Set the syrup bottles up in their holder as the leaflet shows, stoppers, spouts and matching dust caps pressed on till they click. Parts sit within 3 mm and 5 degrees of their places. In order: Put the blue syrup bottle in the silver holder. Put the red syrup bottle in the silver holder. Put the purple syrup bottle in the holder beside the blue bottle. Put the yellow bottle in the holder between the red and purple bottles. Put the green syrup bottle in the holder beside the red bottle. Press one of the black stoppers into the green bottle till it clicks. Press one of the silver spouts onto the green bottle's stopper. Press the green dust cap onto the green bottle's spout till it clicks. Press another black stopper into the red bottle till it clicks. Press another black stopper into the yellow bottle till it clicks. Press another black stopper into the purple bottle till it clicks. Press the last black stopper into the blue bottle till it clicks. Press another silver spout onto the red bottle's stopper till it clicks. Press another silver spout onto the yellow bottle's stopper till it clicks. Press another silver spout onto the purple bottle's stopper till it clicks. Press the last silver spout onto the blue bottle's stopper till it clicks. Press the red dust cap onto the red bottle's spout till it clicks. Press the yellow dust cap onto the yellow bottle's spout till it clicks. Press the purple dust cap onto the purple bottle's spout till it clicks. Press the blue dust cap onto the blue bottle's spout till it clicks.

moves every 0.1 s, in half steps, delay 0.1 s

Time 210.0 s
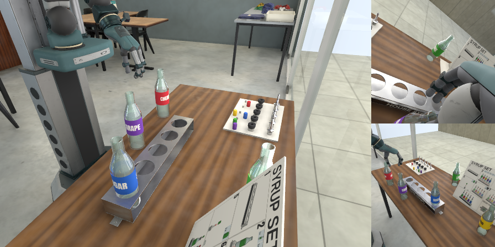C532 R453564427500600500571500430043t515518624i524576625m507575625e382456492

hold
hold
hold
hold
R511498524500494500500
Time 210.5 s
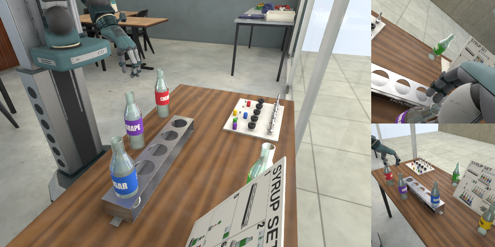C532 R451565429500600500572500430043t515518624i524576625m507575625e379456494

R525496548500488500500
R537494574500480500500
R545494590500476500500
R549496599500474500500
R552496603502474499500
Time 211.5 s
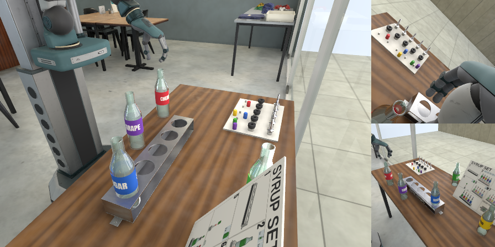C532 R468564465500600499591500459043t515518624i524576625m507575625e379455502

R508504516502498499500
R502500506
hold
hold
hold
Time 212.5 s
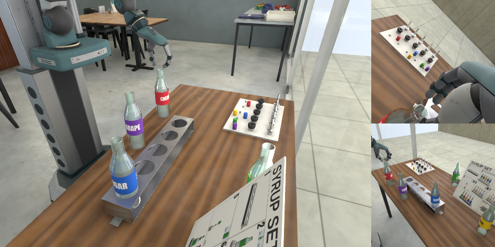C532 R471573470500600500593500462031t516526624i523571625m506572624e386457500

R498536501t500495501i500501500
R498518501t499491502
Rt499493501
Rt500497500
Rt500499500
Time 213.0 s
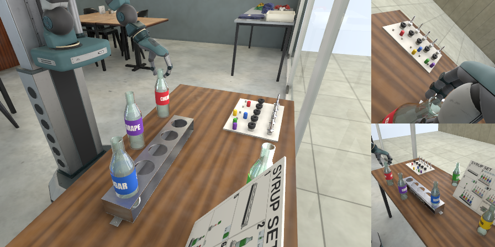C532 R471581470500600500593500462035t515522625i523572625m506572625e392459498

Rt500506500i500495500m500494500
Rt500511500i500490500m500490500
Rt501510498i500496499m500496498
Rt500504500i500497500m500496500
Rt500507498i500497499m500495498
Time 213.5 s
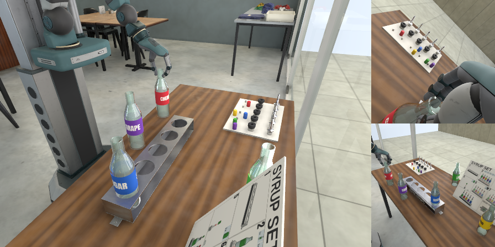C532 R471581470500600500593500462022t515529624i524566625m506566625e392459498

Rt502519494i499489497m500488496
Rt504533486i498484495m499483493
Rt504534484i497484494m499482492
Rt503533486i497484495
R501492497t503529488i498486495m500484493
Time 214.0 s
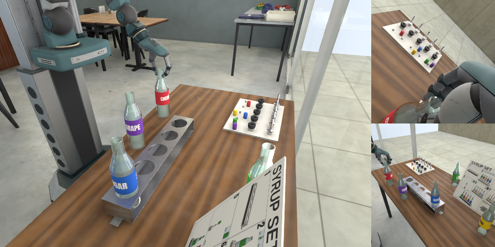C532 R471581470500600500593500462018t516531624i524564625m506564625e392459498

R499484496t502521492i499489497m500488495
R502470492500502500500t501518494i499491497m500490496
R503458483500504500500t501516495i498493498m499491497
R506442469500506500500t501517495i498492498
R509434456500508500500t501518494m499490496
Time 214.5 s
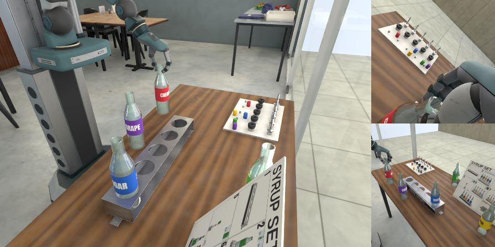C532 R471575467500600500592500461019t515530624i524564625m506565625e389458498

R511434440500512500500t502520493i498490497m500489495
R512438425500514500500
R517448410500516500500
R517458400500516500500
R517472392500516500500
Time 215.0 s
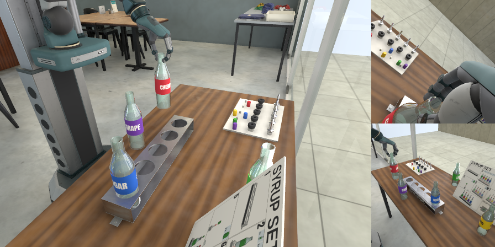C532 R475560450500600500587500450019t515530624i523564625m506564625e385457497

R518482390500516500500t501521493
R516496391500516500500
R515508396500514500500
R513518407497512499500
R512524420497510499500
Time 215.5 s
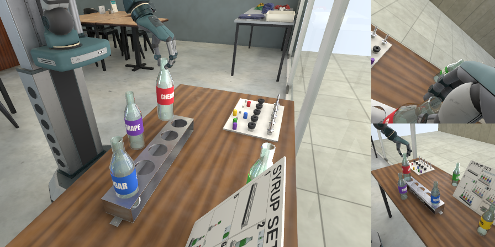C532 R480558423499600501579501438019t515530624i523564625m506564625e393462486

R509528438499508498500
R507528457
R502520474
R500512486
R498504494499500498500
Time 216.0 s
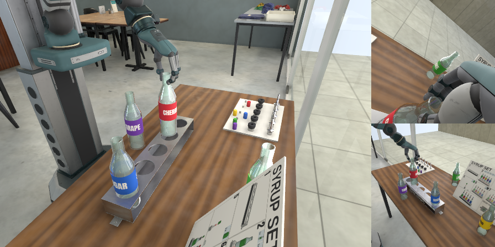C532 R482565411500600500576500435019t515530624i523564625m506564625e399468477

R499502498
hold
R500498500500500500500
hold
hold
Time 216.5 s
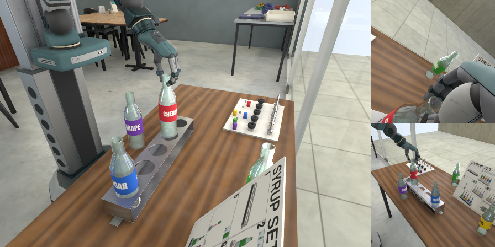C532 R482565411500600500576500435019t515530624i523564625m506564625e400469477

R501500502
R502504503
R502506503
R502508503
R501510502
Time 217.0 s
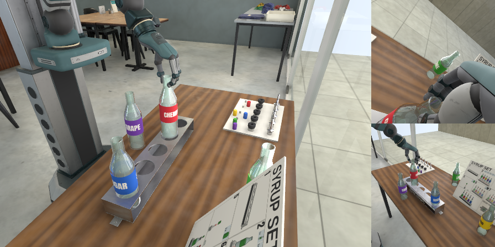C532 R483566411500600500576500435019t515530624i523564625m506564625e400469477

R501516502
R500520500
hold
R498504501
hold
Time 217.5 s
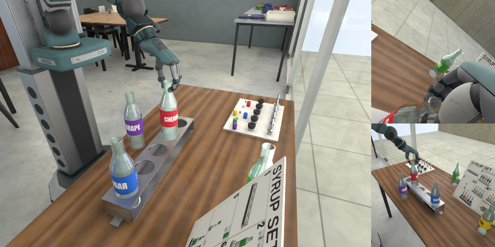C532 R483570411500600500576500435019t515530624i523564625m506564625e402471476

hold
R500510500
R500524500
R500536500
R499538498
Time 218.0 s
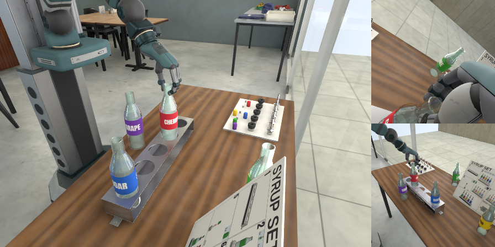C532 R483574411500600500576500435019t515530624i523564625m506564625e403471475

R497534499
R500526500
R500512500
hold
hold
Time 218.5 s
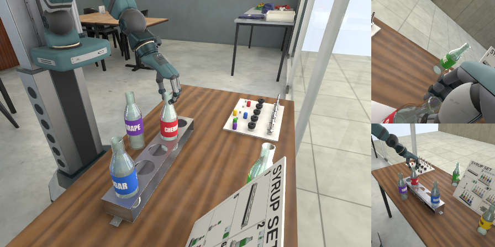C532 R483580411500600500576500435019t515530624i523564625m506564625e405474473

R500502500
Rt501516495i499492497m500491497
Rt500505499i500497499m500497499
Rt500499500i500501500m500501500
Rt500497500i500504500m500503500
Rt500496500i500506500m500505500
Rt500489500i500512500m500511500
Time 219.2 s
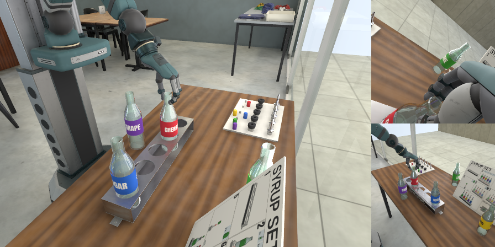C532 R482581411500600500576500435024t515527624i524566625m506566625e405474473

Ri500508501m500509500
Rt501493500m500506500
R500500500t500498500i500501500m500501500
hold
R500496500
R500476500
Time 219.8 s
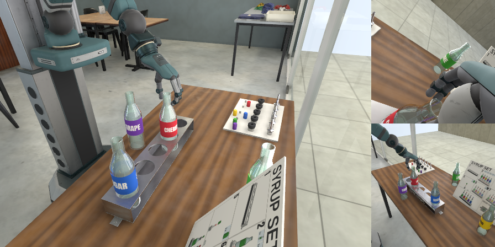C532 R483581411500600500576500435043t515518624i524575625m506576625e405474473

R497450499
R479432502500502500500
R456426506500504500500
R429444509500508500500
R408466511500510500500
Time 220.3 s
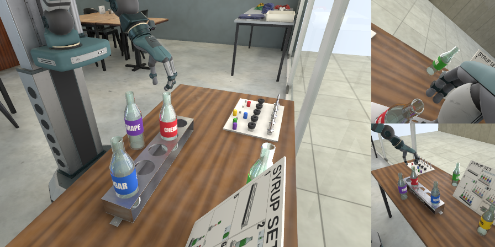C532 R477567412500600499574499433043t515518624i524575625m506575625e399468477

R398486510501512502500
R400496509501512502500
R421506507501512502500
R445514503501508502500
R469514501
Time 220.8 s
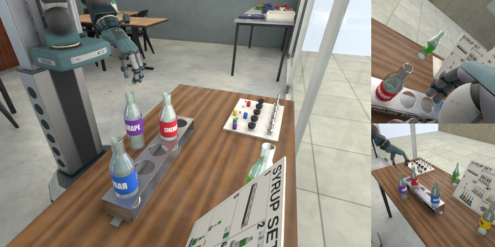C532 R454565415501600500567499426043t515518624i524575625m506575625e385459485

R487506499
hold
hold
hold
hold
R500520500t501504500i500499500m500499500
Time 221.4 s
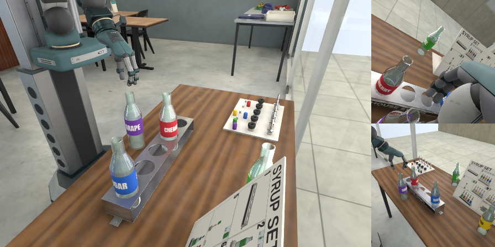C532 R452566415500600500567500425043t515518624i524575625m506575625e383459486

R500544500t501513498i499494500m500494499
R500560500t500505500i500498500m500498500
R500562500t501514497i499493499m500492498
R498552501t500496501i501500500m500500501
R500536500
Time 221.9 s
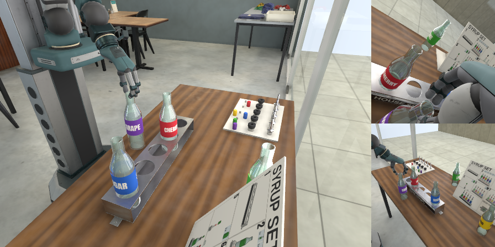C532 R452578415500600500567500425026t516529623i523570625m506570624e388462481

R500518500t499491502m500503501
Rt499496500
Rt500499500
hold
Rt500506500i500495500m500494500
Rt500504500i499499500m500498500
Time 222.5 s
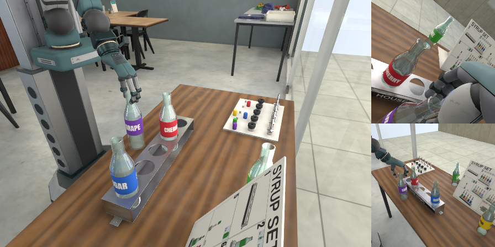C532 R452581415500600500567500425035t515522624i524571625m506572625e390464478

Rt501516497i499493499m500493498
Rt500504500i500496500m500495500
Rt500503500
Rt500506498i500497499m500497499
Rt502523492i498491497m500492496
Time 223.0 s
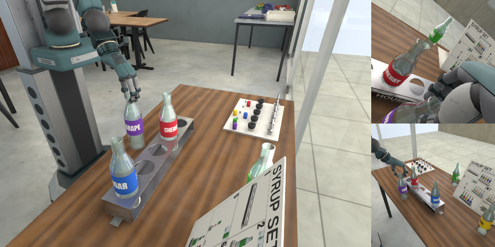C532 R452581415500600500567500425022t515528624i524566625m506565625e390464478

Rt504535484i497485495m499486493
Ri498484495m499485493
R499494498t504534484i498482494m499483492
R501486497t504533485
R501468494t504531486m500483493
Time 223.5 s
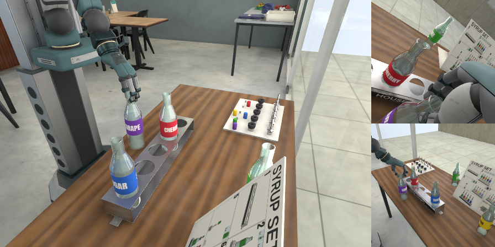C532 R451581414500600500567500425018t516533623i524566625m506565624e390464478

R503452491500502500500t503529487i497484494m500484493
R505436482t503527488i497485495m500485494
R510426472500502500500t503525490i497486496m499486495
R516426456500504500500t503524491i498487496m499487495
R521432441500506500500t503523491
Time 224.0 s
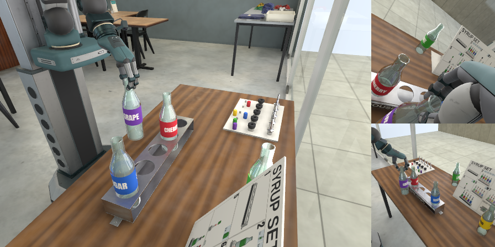C532 R453566410500600500566500424018t516532623i524566625m506565625e386461482

R526450423500506500500t502522492i498487496m500488495
R528466412500506500500t502521492i498488496m500489495
R532488407499506498500
R532504404499506498500i498489497
R528518412499506498500
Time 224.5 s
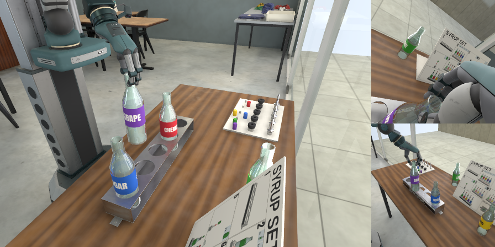C532 R461558389500600501561501421018t516532623i524566625m506565625e390466474

R524526421t502523491i498488496
R518528440497502499500
R513526455497502499500
R508518473
R504510485
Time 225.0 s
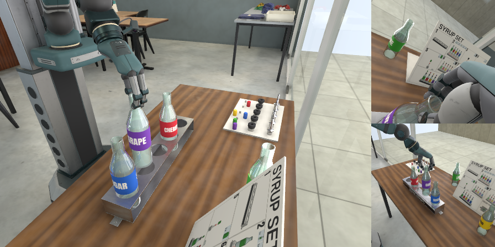C532 R466564372500600500559501419018t516532623i524566625m506565625e398478461

R501504494
hold
hold
hold
hold
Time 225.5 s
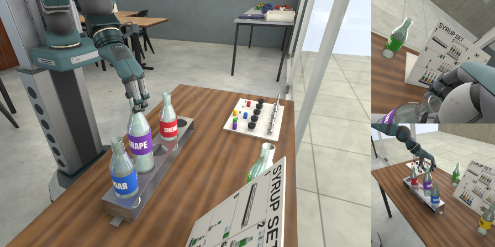C532 R466565371500600500559500419018t516532623i524566625m506565625e398480459

hold
Rt501524491i498487496m500488495
R499500503
R499504503
R499506503
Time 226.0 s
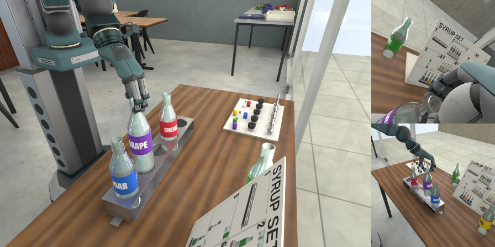C532 R466566371500600500559500419018t516532623i524566625m506565625e398480459

R498508501
R498510501
R498516501
R501520502t501523491
R500514500
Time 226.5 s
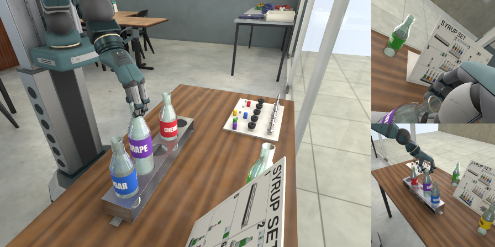C532 R466569372500600500559500419018t515532624i524566625m506565625e399481459

hold
hold
hold
R500510500
R500522500
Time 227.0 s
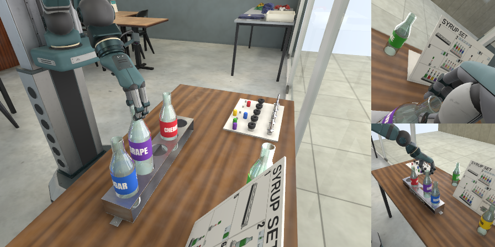C532 R466571371500600500559500419018t515532623i524565625m506565625e399481458

R498534501
R498538501
R498534501
R500526500
R500512500
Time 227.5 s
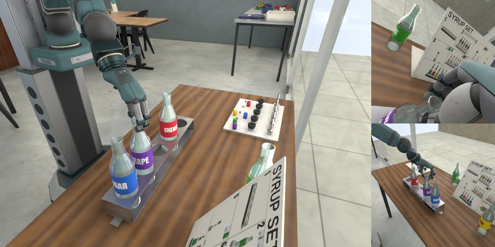C532 R466580371500600500559500419018t515532623i524565625m506565625e401484456

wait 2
R500502500t501512497i499494499m500494498
Rt500501500i500499500m500499500
Rt500498500i500502500m500502500
Rt500497500i500504500m500504500
Rt500489500i500511500m500510500
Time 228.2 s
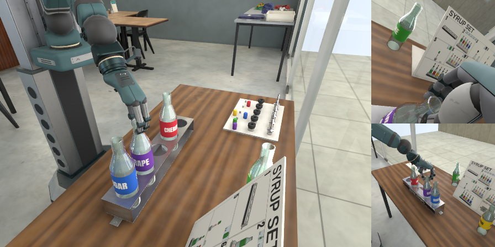C532 R466580372500600500559500419022t515530624i524566625m506566625e401485455

Rt500487500i500511500m500511500
Rt500490500i500505500m500506500
Rt500496500
Rm501499500
Rt500501500
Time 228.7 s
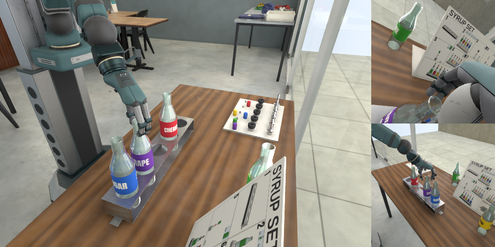C532 R466581371500600500559500419043t515517624i524576625m506576625e401485455

R500484500
R500460500
R496436512
R492422534500498500500
R485426560500496500500
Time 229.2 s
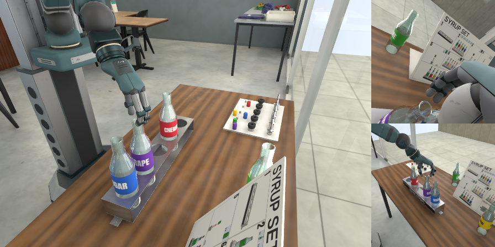C532 R465572373500600500559500419042t515518624i524575625m507575625e399482458

R477446585500494500500
R473470600501494502500
R472484605503492501500
R473494607503492501500
R471498608501492502500
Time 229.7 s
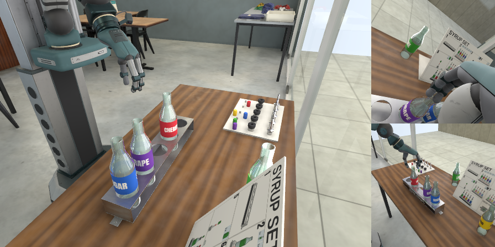C532 R459561396500600499563499423042t515518624i524575625m507575625e391466474

R472502610501490502500
R471504611501490502500
R473508611501488502500
R472510610501488502500
R474514609503486501500
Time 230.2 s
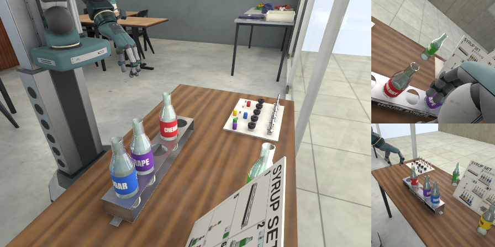C532 R451562424501600499570499429042t515518624i524575625m507575625e380457491

R476522608503486501500
R479530591503488501500
R486536565501490502500
R494530538
R499516517
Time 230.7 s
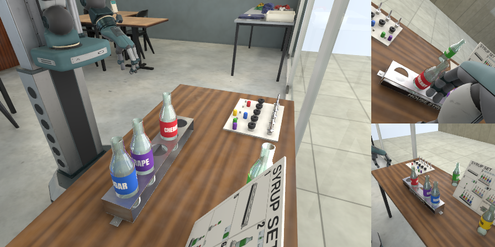C532 R445569445500600499577499437042t515518624i524575625m507575625e373454501

hold
R501500502500500500500
hold
hold
B501500498
B505500490
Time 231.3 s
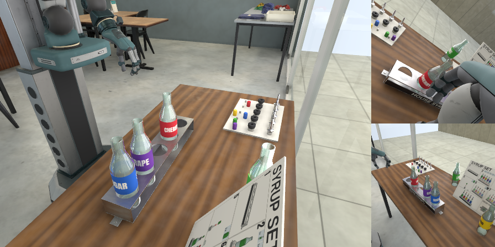C532 R446570446500600500578500437042t515518624i524575625m507575625e373454501

R500500500 B511500479
B517500467
B522499457
R499500498 B527499446
B531498438
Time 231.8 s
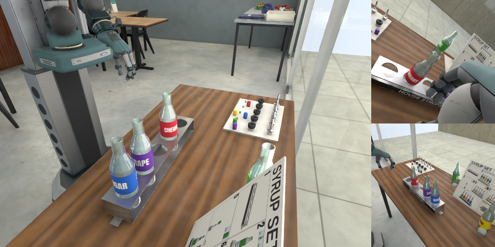C532 R444570433500600500571500429042t515518624i524575625m507575625e377454495

B535498432
B539497426
R500500497 B541497422
B543497418
B543497418
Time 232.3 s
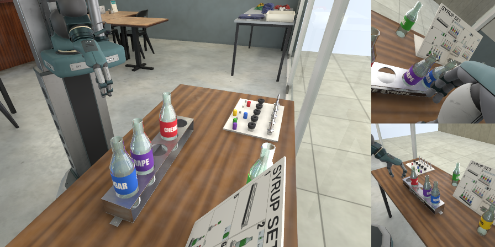C532 R435570400500600500550500413042t515518624i524575625m507575625e386454479

B543497417
B542497418
B541497421
B538497427
B535497433
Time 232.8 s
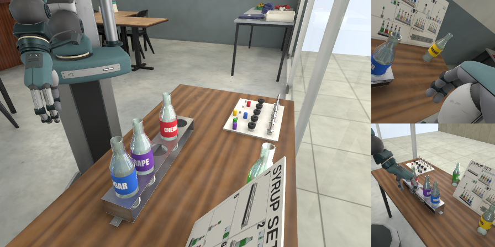C532 R415570367500600500523500403042t515518624i524575625m507575625e391454456

B531498442
R500500502 B526498451
B521499460
B516499470
B510499482
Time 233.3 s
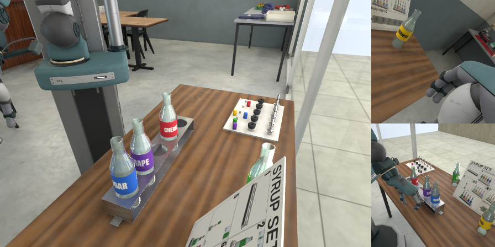C532 R398570350500600500504500400042t515518624i524575625m507575625e391454441

hold
R502498502
hold
hold
hold
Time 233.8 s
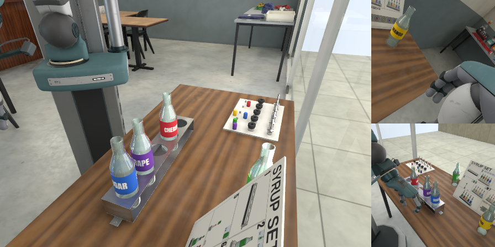C532 R396570348500600500502500400042t515518624i524575625m507575625e391454438

B500500500 E508499
E531498
E564495
E599493
E624491
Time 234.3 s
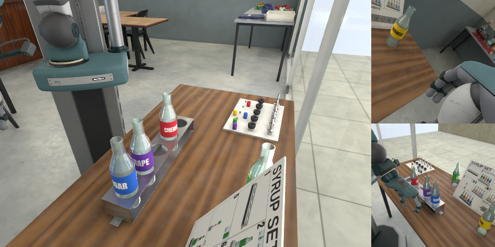C532 R396570348500600500502500400042t515518624i524575625m507575625e391454438

E635490
E630490
E607492
E572494
hold
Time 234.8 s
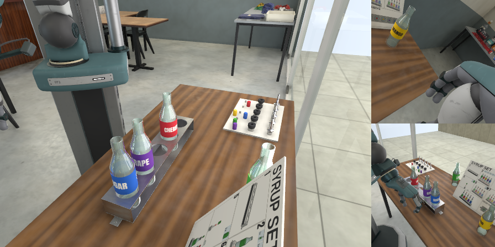C532 R396570348500600500502500400042t515518624i524575625m507575625e391454438

hold
hold
hold
hold
hold
R516498477500496500500
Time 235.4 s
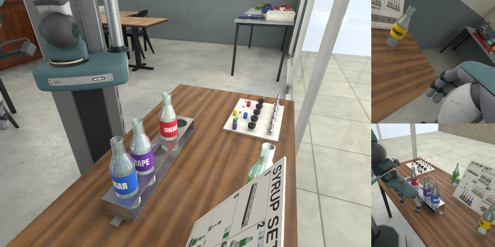C532 R396570348500600500502500400042t515518624i524575625m507575625e391454438

R534496454500492500500
R551496428500488500500
R562494416500486500500
R567492408500486500500
R568492407500488500500
